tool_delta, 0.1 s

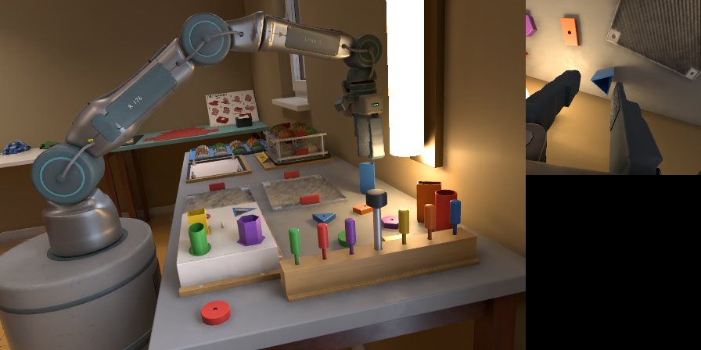R 242 224 945, 0 100 0, -21 0 98, 51. Base. Camera 336, -3 26 96, 99 11 0

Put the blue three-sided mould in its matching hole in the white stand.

R501498522499500499500 B500500500
